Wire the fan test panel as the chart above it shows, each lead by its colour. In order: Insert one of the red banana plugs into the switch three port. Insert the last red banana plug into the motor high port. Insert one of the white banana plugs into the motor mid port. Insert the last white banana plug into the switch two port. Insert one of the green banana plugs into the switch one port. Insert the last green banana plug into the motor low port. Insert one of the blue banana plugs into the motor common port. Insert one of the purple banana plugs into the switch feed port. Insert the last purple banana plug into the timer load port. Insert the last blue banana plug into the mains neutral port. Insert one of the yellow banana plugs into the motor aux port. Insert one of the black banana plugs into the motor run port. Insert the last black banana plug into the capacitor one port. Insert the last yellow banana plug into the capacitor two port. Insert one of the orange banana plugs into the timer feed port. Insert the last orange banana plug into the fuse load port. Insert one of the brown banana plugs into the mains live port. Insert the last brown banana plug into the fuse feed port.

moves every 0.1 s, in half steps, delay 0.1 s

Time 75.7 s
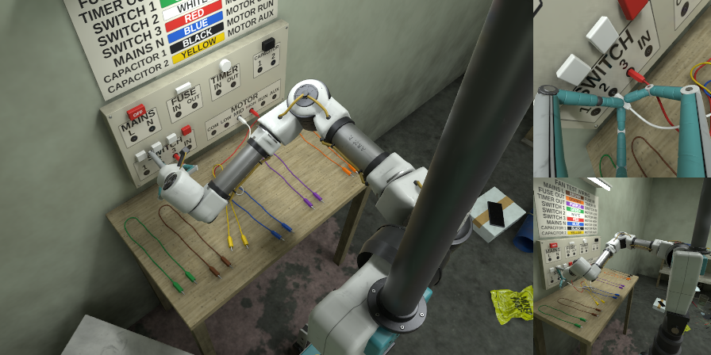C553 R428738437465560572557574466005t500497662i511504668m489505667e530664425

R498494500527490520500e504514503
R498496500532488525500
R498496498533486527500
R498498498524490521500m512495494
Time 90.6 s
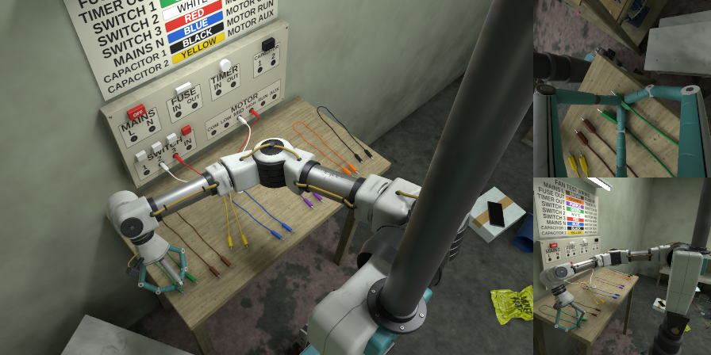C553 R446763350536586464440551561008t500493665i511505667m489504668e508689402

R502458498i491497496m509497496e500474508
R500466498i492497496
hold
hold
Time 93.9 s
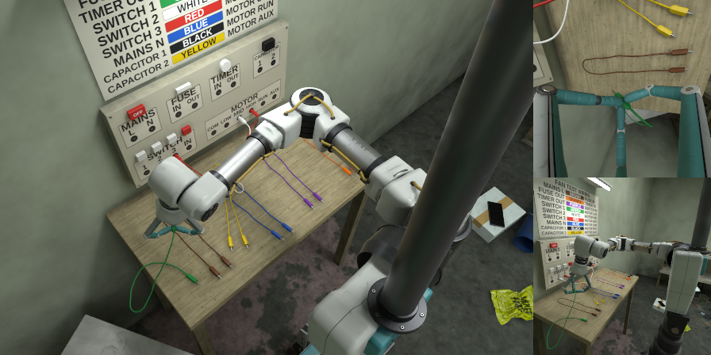C553 R441733384478595522529527408006t500494664i511504668m489504668e529668424

R471498584581412492500
R458506604589434492500
R447514622590458498500
R436524634579480504500
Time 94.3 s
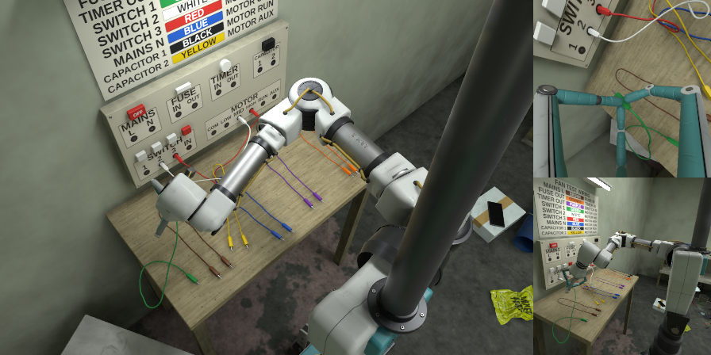C553 R435733401467580551561559446006t500495664i511504668m489504668e527662423

R428530632562494508500
R434530613537498508500
R444528585m513497492
R463518554507500504500
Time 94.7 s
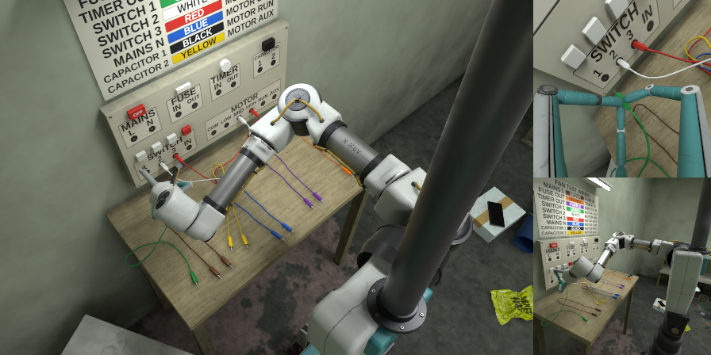C553 R424737421464563569560572466006t500495664i511505668m489504668e523665420

R478510526t500500501i489497494m511497493
R490504510t500499501i491498495m510498494
hold
Rt500499501
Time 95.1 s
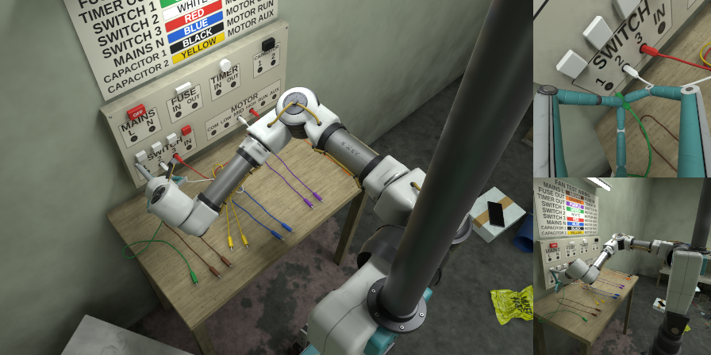C553 R421738425463562569559573466006t500495664i511505668m489504668e523666420

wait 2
R493498507500496500500
R483498513498492498500
R480498516
R483500515m510499494
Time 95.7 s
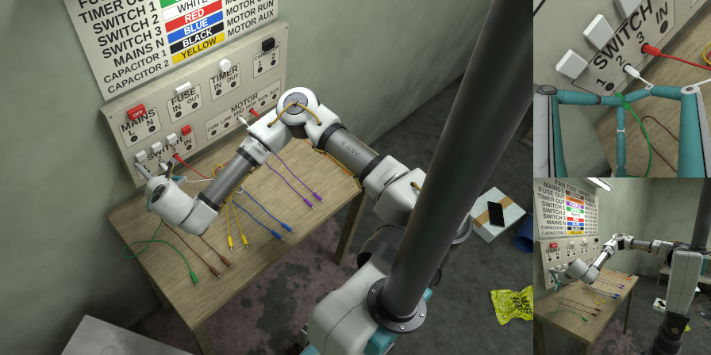C553 R420739426462562568560573467007t500494665i511504668m489504668e523666420

Rt500502499i491496496m509497495
R495500503
hold
R496498497
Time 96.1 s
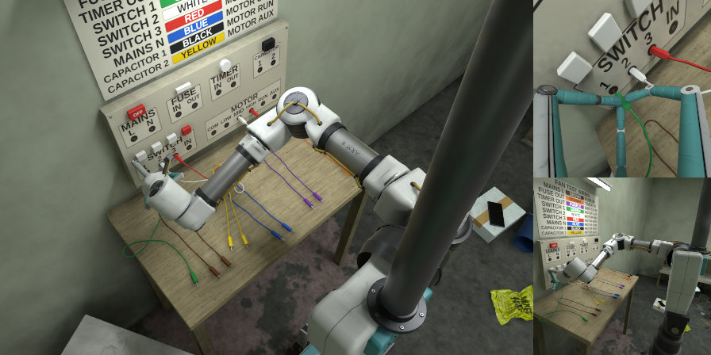C553 R418739428461563568561572468007t500494665i511504668m489504668e523666420

R496496497504498503500
R498496500507496507500
R498496500515494515500e507506506
R500496502524490523500
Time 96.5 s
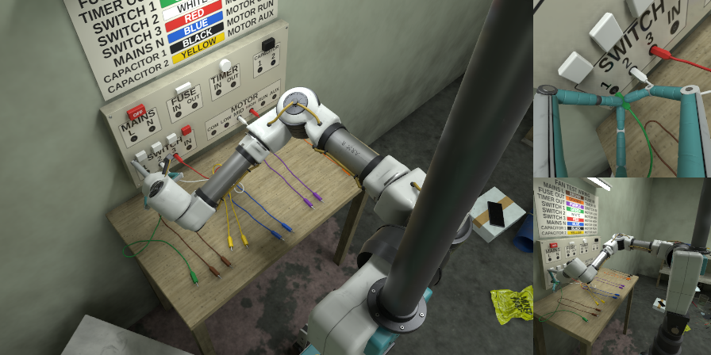C553 R418739428460562568560573469006t500494664i511504668m489504668e523666420

R500496500531488529500
R500498498531486529500t500502500i490496495m511497495
R500498498524490523500t500503499i489496494m512496494
Rt500504498i488495493m513496493
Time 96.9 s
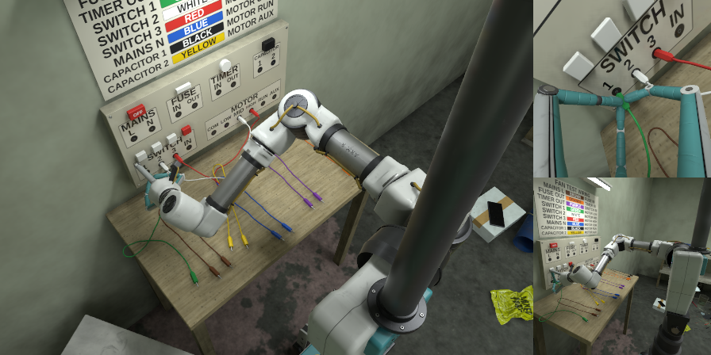C553 R417737429448544573550585485006t500495665i511504668m489503668e525670421

hold
hold
Rm513495493
hold
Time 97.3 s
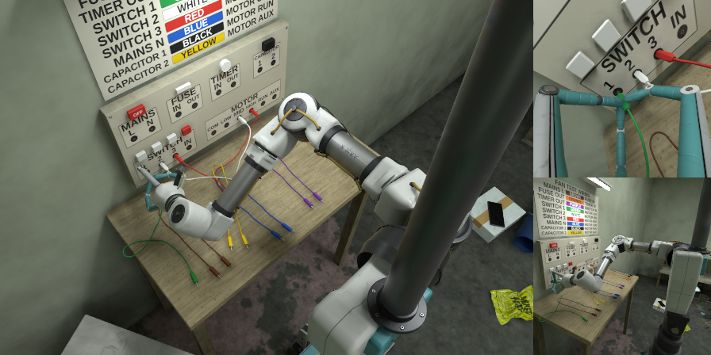C553 R417737429445539574547588489005t500496664i511504668m489503668e525671421

hold
R498494502
R495492505t500506496i485493491m516494491
R494492509i484493490m517493490
R491492513
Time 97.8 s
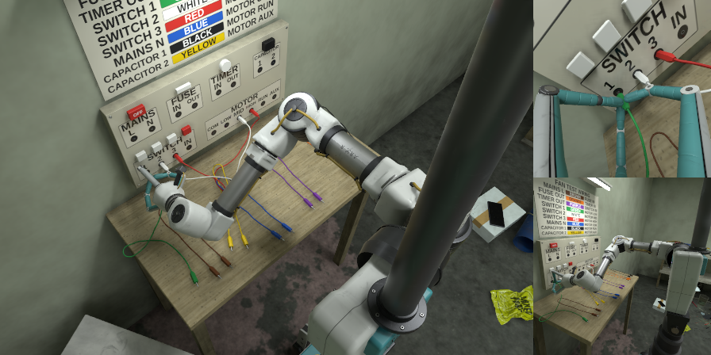C553 R417737429445539574547588489005t500497663i511505668m489504668e525670422

R491494514i484492491
R491494516
R491494514
R489496512
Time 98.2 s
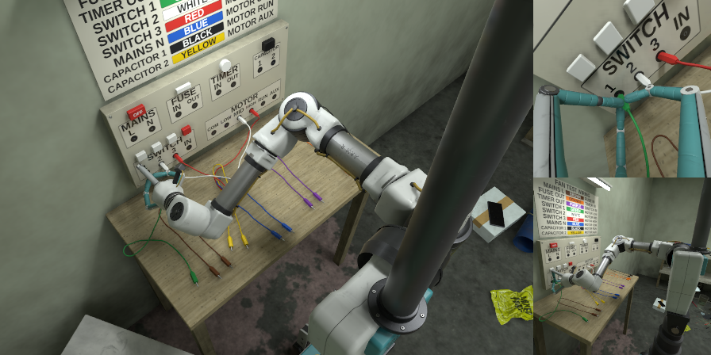C553 R416736430445539574547588489005t500497663i510505668m488504668e525670422

hold
hold
hold
hold
hold
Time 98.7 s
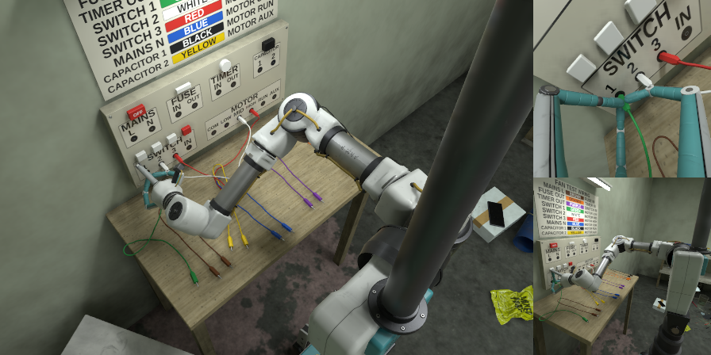C553 R416736430446539575547588489005t500497662i510505668m488504668e524671421

hold
R499496504t500503499i486492492m516494491
R504496499502498502500t500496502i493496496m509498495
R507496493511496508500t500489504i501501499m501503498
R513498488521494517500t500487505i504503500m498505499
R516502483528490524500i505504500m498505499e506546501
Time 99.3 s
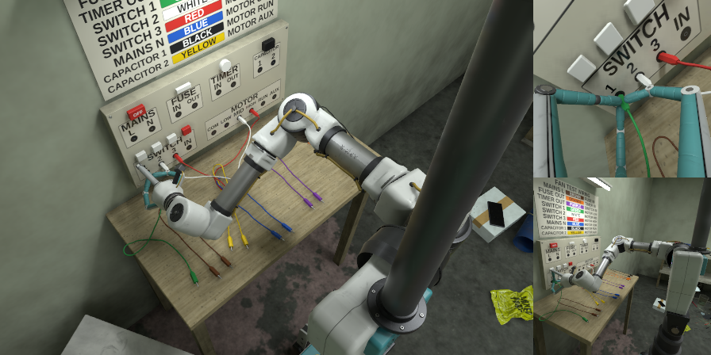C553 R416736430444534576544590493013t500487666i510506667m487506668e525672421

R519506479531490529500m498504499e510570500
R516508481532490531500i505504501m499502500e515586499
R513506484533492529500i504503501m500499500e515590495
R509504487524494521500
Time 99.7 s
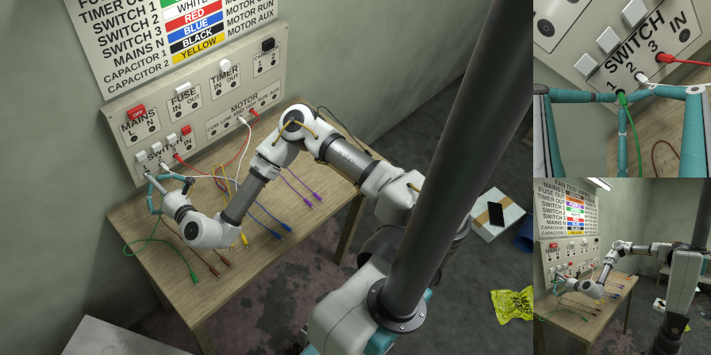C553 R418735428437512576530595510021t500484668i515509667m485509667e526683421

R504500491516496513500i502501501
R501498494i500500501
Ri498499500
hold
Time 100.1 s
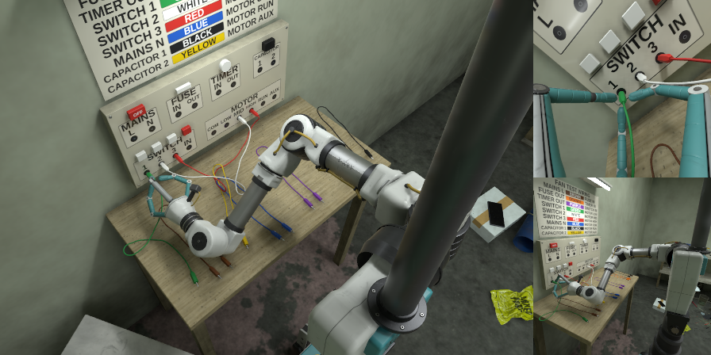C553 R418735427435504576524596516021t500484668i516510668m486508667e527687421

hold
Ri499499500
R500500498t500505500i496497500m504498500
R500502498i496497500e509514504
R502504500t500505500i495497500m504498500e511518504
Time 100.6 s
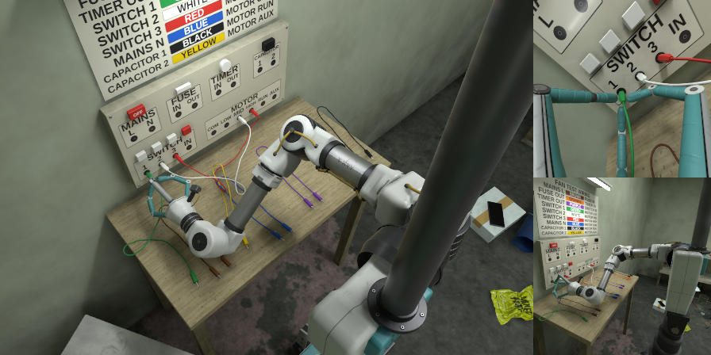C553 R418735427435503576524596517013t500488668i511506668m489506667e527688421

Rt500505500i495497500m504498500
Rt500505500i495497500m504498501
R499496496t500505500i495497500m504498501e510514502
R498496498t500500499i499500500m500500499e510514502
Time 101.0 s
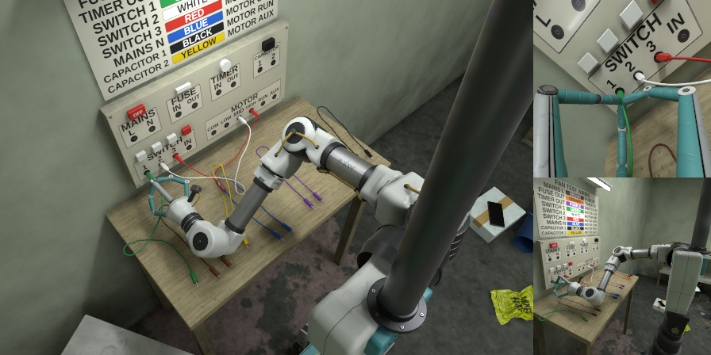C553 R419736427435503576524596516003t500493668i507504668m492505668e528690421

R496494501t500505496i494497496m506497496e508512502
R493492505i494496496m506496496
R491492506t500505498
R489494514
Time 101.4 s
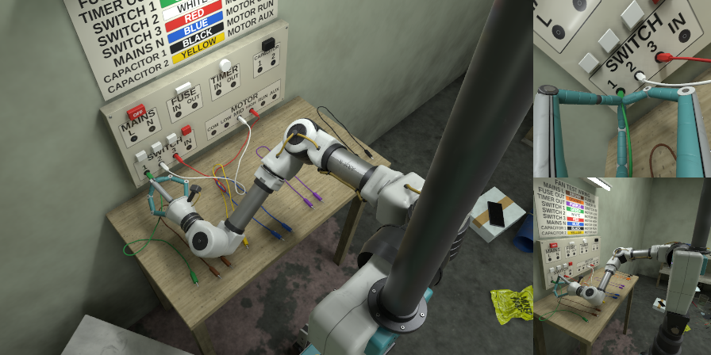C553 R418735427435503576524596516003t500493667i506504667m492504667e529692421

R488494520
R487494522
R485492522
R487494514
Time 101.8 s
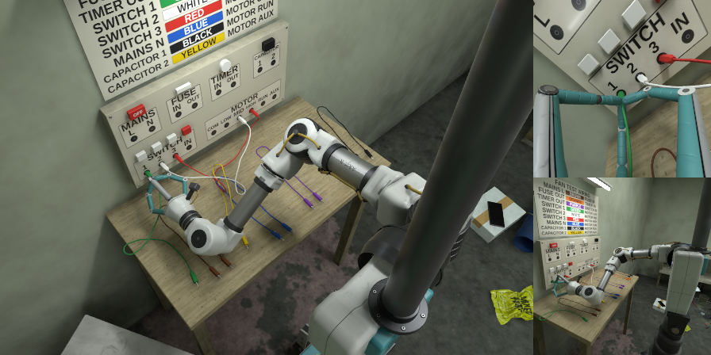C553 R417735428435503576524596516003t500494667i507504667m492505667e529691421

R487496512
R487498512
R489500512
R489500514
hold
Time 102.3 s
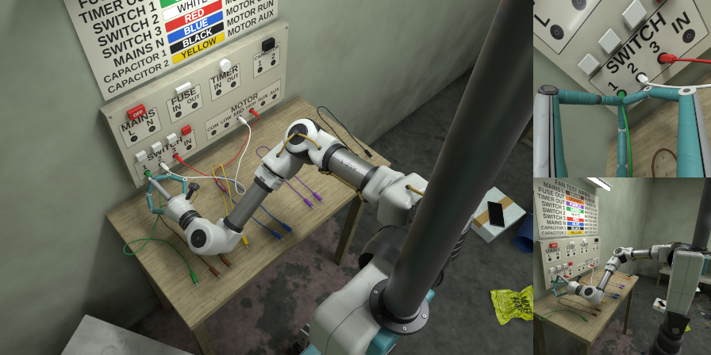C553 R417735428435503576524596517003t500494666i507504666m492505666e529691421

hold
R494500509i494496498
R497500505t500499500i498499500m502499500
R500500502t500491501i506504501m494503501
R502500500t500485501i512507501m489506501
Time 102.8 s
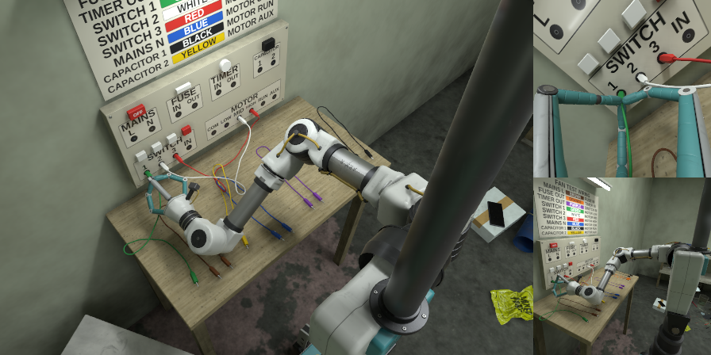C553 R417735428435503576524596516003t500493666i507504666m492504666e529691421

R503498496t500485501i513507501m489507501
R508494489t500492500i508504500
R522486472t500498500
R539476451498498500500
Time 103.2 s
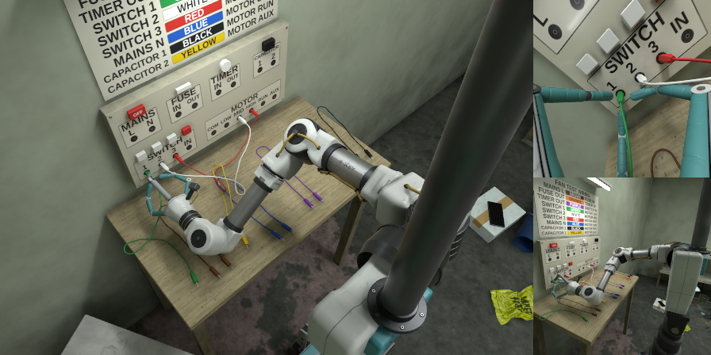C553 R417735428435503576524596516033t500477667i519511667m480511667e529692421

R563462419489496496500e521482519
R583450392475490491500e533474527
R593446374449482481500e558460545
R596448369424474472500e583456556
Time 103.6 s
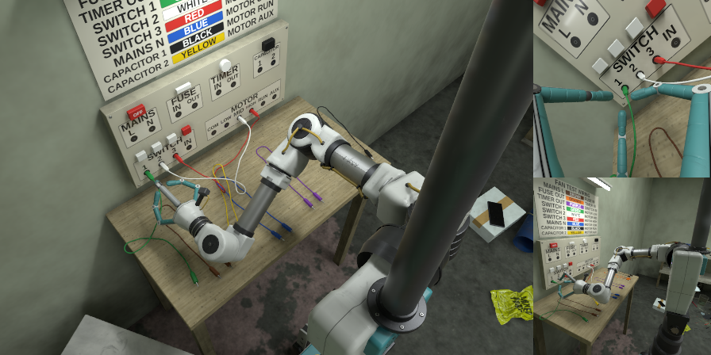C553 R429730414432515572528596507033t500477667i520511667m480512667e534688425

R589452375405470464500e600450561
R576460385393472464500e605452556
R561470400388488469500
R548480414384506476500
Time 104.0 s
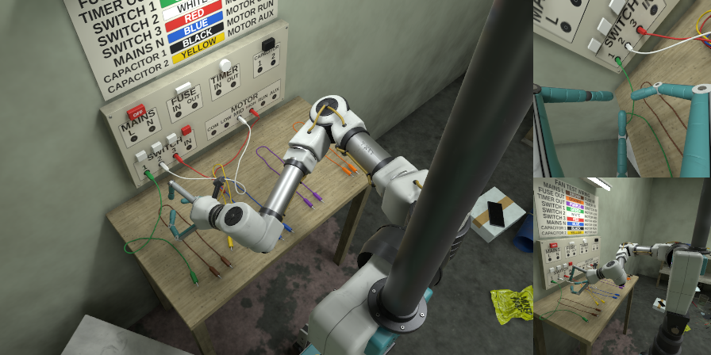C553 R441727395431558542546581463033t500477667i520511667m480512668e549681434

R537490428384528478500
R529498439386546477500
R523500448393560472500
R518504453401568466500
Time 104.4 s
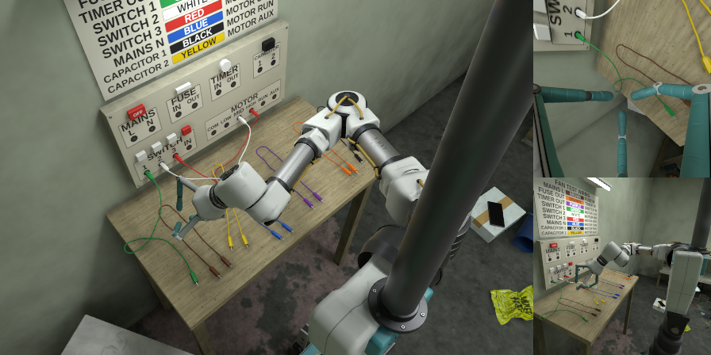C553 R447728383444582510540538417033t500477667i520511667m480512668e554682436

R515506456410576461500
R513508458415580456500e476510489
R510510461424586450500
R508512463432590445500
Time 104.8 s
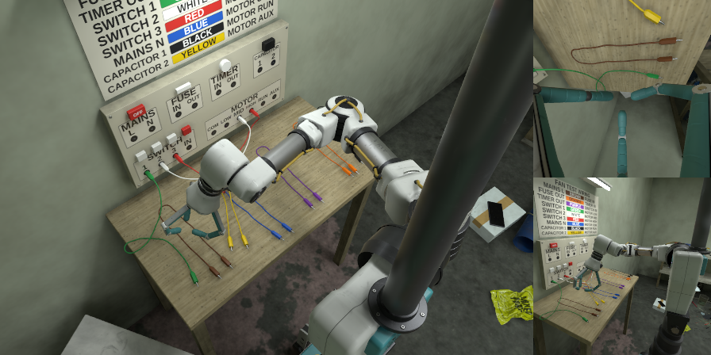C553 R450730375463592488503488401033t500477667i520511667m480512668e551684434

R507514465441592439500
R507516467450594437500
R504518468459596432500
R504522470465598430500
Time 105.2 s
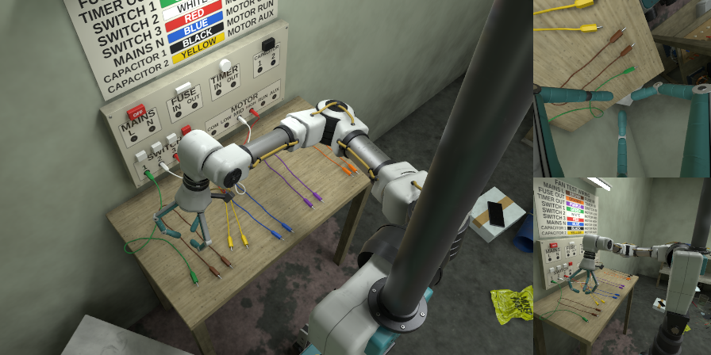C553 R452732370481595475455469416033t500477667i520511667m480512668e545685432

R502524470474598427500
R502526472480600427500e448494473
R499528473489598424500e447490471
R499530475495598423500e447490469
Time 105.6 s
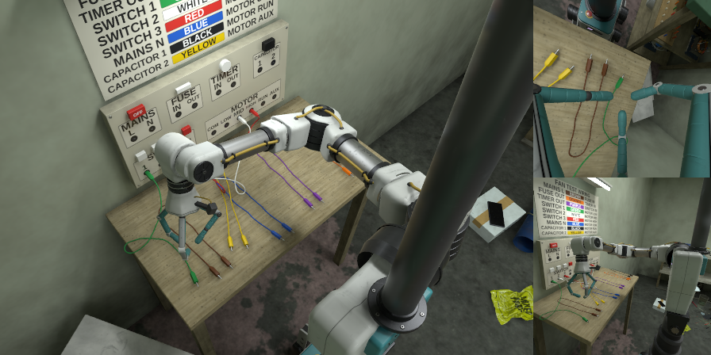C553 R454737365505593464408490462033t500477667i520511667m480512668e534685426

R499532477501598423500e446492466
R499536477510598422500e448494465
R498542479515600426500e453496468
R498548481521600429500e461498472
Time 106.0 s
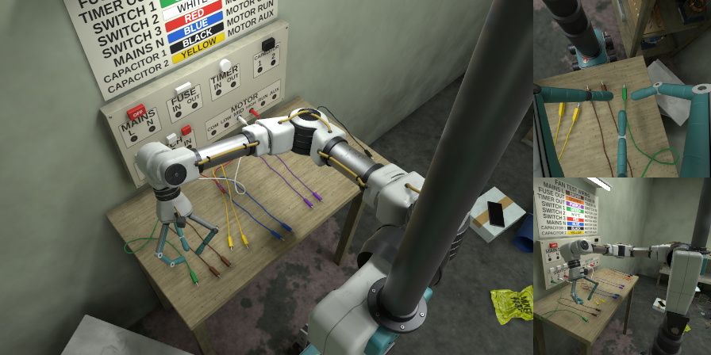C553 R455742361522588458406530514033t500477667i520511667m480512668e526683421

R497556485525602436500
R496564489528598444500
R493568496525580458500
R492564500520558471500
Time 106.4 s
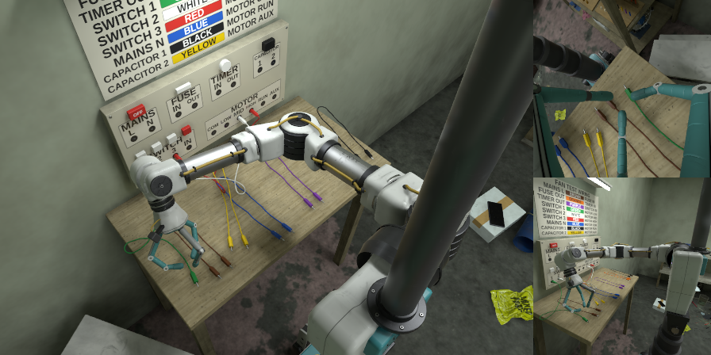C553 R455752360528585456439551561033t500477667i520511667m480512668e523684418

R493548503512534482500
R496530501508518491500
hold
hold
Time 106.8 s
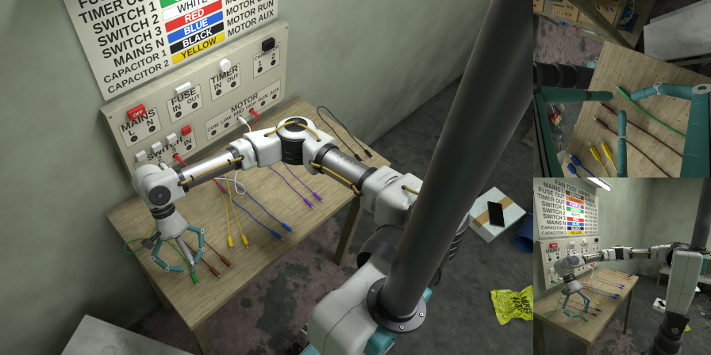C553 R454758360528586457453552572033t500477667i520511667m480512668e522686417

hold
R500498498500500500500
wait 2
R504510489500506500500t500502500i498499500m502498500
R508524481500510500500t500504500i496498500m504497500
R513534476500512500500t500504500i496498500m504497500
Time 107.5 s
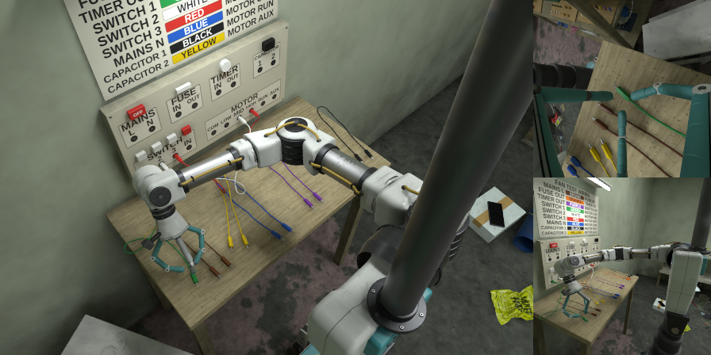C553 R454758360528586457454552572032t500477667i520511667m480511667e522687417

R510534480500512500500t500504500i496498500m504498500
R507528485t500504500i496498500m504498500
R504520491t500504500i496498500m504498500
R501512494t500504500i496498500m504498500
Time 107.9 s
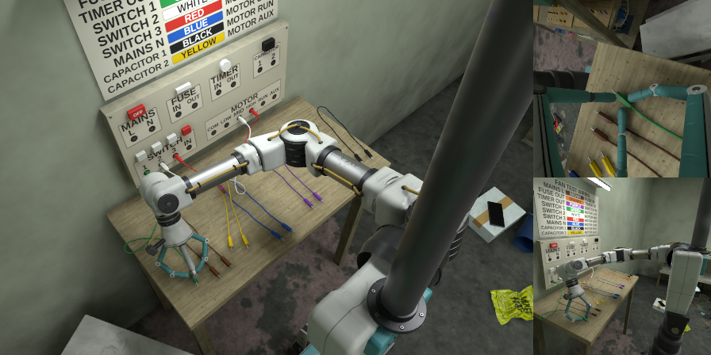C553 R456764357525586455458552575020t500483667i514508667m486508667e524690418

R501508496t500504500i496498500m504498500
Rt500504500i496498500m504498500
Rt500504500i501501500m500501500
Rt500503498i497498498m504499498
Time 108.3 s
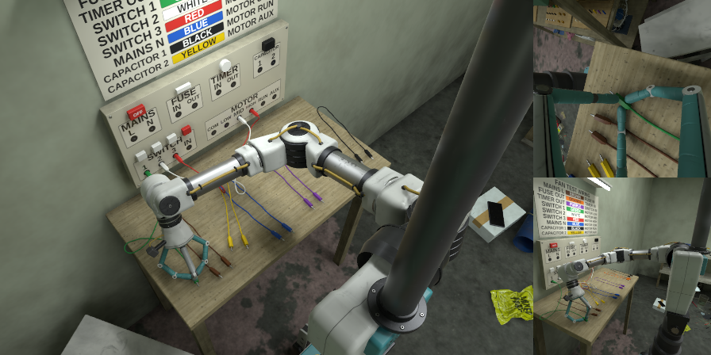C553 R456765357525586455459551575012t500488667i511506667m488505668e524691418

Rt500504498i495497497m506498497
hold
hold
R501498496t500503499i494498497
R501492496t500503499i493497497m507497497
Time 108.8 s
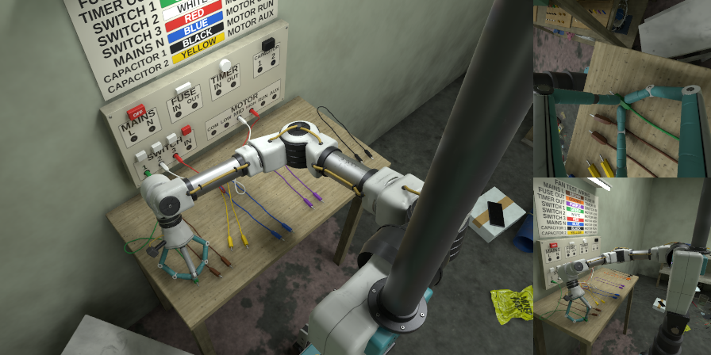C553 R456765357525586455459551575010t500490665i511505667m488505667e524691418

R501482496e501486504
R501470496t500503499i492496496m509497496
R500460498t500504498i491496495m510497495
R500458498t500504498i490496495m511496495
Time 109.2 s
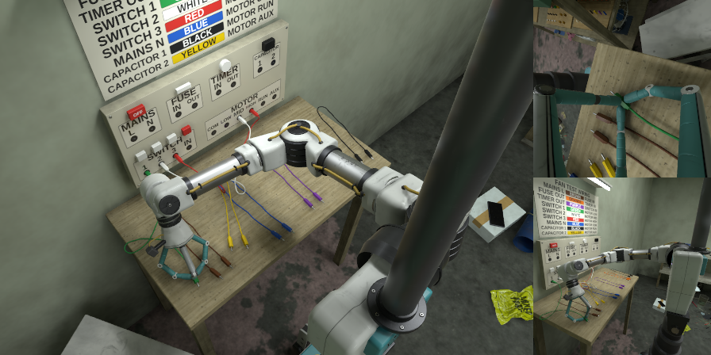C553 R456762357525586455459552575008t500493664i511504667m489504667e524688418

R500468498t500504498i489496494
Rm511496494
hold
Rt500502500
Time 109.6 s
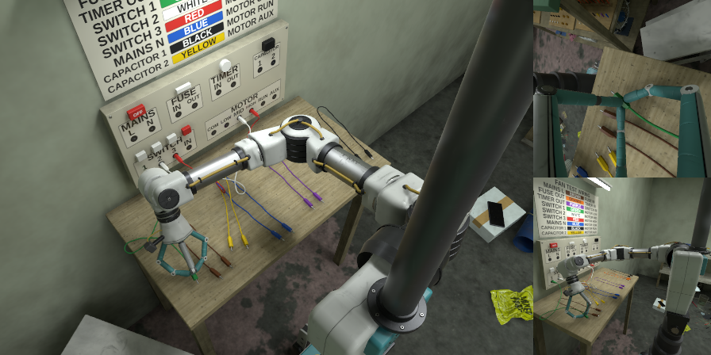C553 R456758357525586455459552575006t500495663i511503667m489504667e524686419

hold
hold
Rt500501500
R500498498i488496493
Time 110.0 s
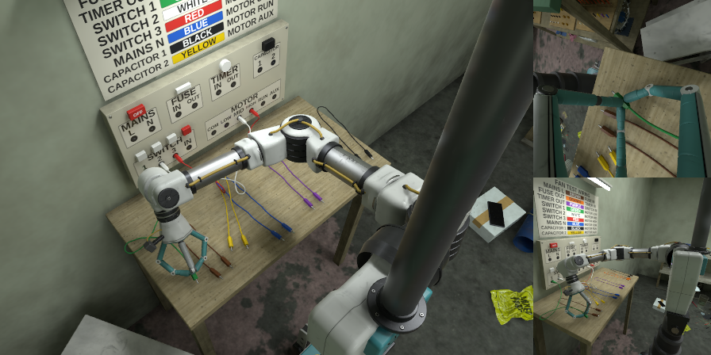C553 R456758357525586455459552575006t500495663i511503667m489504667e524686419

R506482501499496504500
R513458505496488507500
R522436521491468516500m512496493
R532426543484444529500
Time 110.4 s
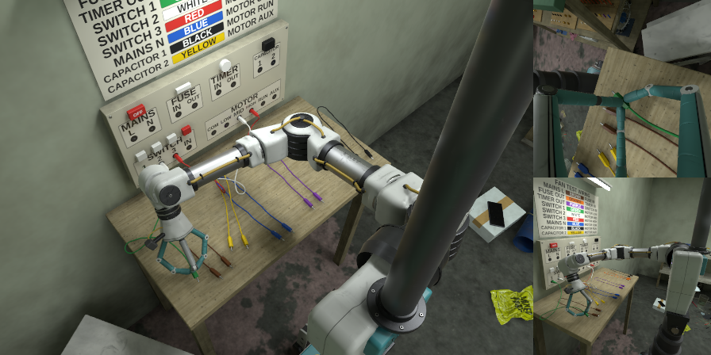C553 R457753358524586455453551572006t500495663i511503667m489504667e526685421

R540428565479422541500
R544436584478408549500
R547444591481400553500e561490539
R546452595488396557500e566490538
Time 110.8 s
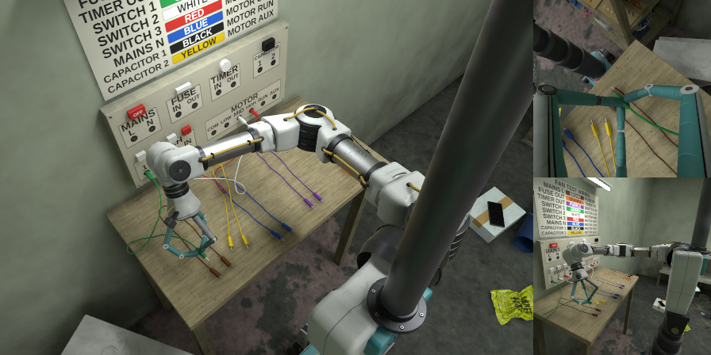C553 R462744368524586455421544543006t500495663i511503667m489504667e532683425

R544458595498396559500e568484538
R542464596506394558500e572484537
R542468596515394556500
R540472596520392553500
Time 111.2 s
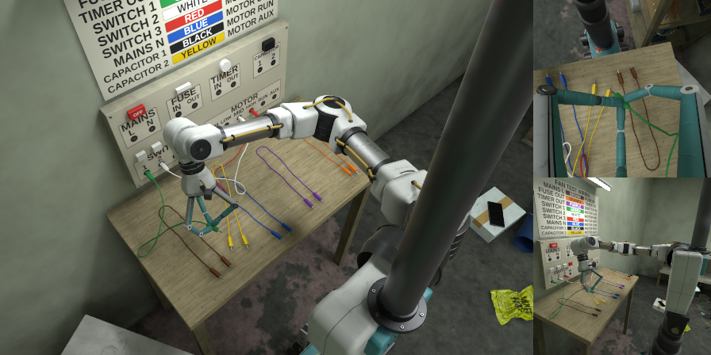C553 R469738383518592466402516492006t500495663i511503667m489504667e543681431

R540474596527392548500
R539478598532392543500
R537480597539392539500
R537484599544392534500e591486523
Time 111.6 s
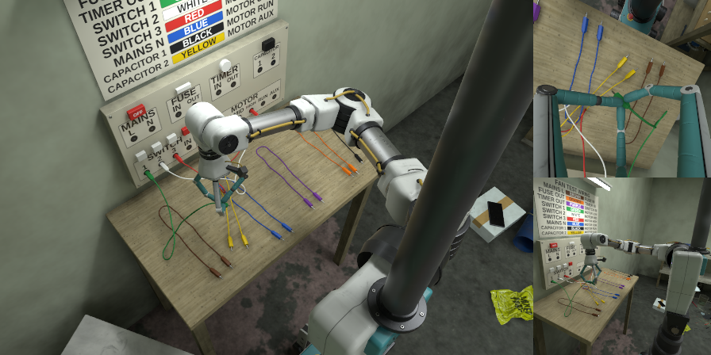C553 R474735400505599486420496440006t500495663i511503667m489504667e555679436

R535486599549392528500
R535490601555394521500t500500501i488497493m512497493
R532492604558396516500
R531496606564398509500
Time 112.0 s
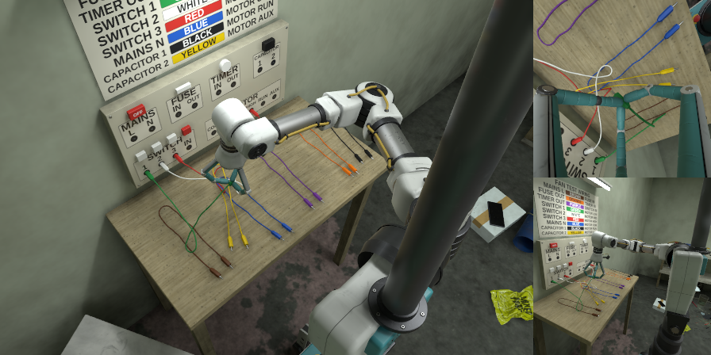C553 R479733421488598514472511404006t500495663i511503667m489504667e573677440

R528498612571400504500
R526504613576404497500
R520508620581410492500
R514514629586416489500
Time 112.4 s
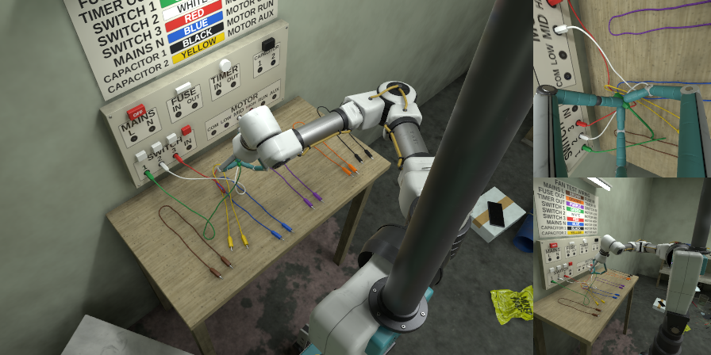C553 R482733441473587540521546414006t500495663i511503667m489504667e588678440

R504520640584430489500e586518489
R493528644575446493500m513497493e566524487
R480528629558466497500e538522492
R471528602535482499500
